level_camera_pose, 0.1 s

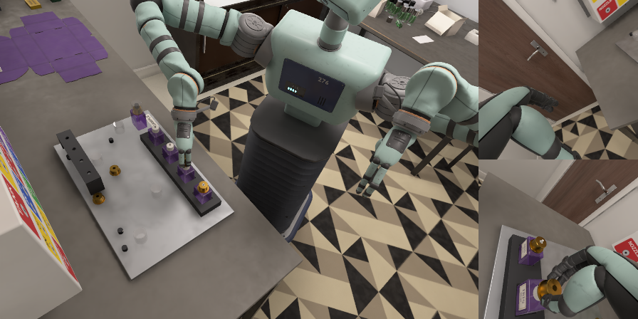R -56 672 530, 0 100 0, -1 0 -100, 18, tips 12 22 104, 21 52 106, 6 54 105. L 338 473 374, 0 100 0, 50 0 87, 81, tips 13 10 103, 18 -89 104, 3 -90 105. Base. Camera 784, 11 77 63, 99 -14 0
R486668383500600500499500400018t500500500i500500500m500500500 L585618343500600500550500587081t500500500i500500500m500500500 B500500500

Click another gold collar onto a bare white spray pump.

R486668382500600499499499400003t502513497i498492498m500495498
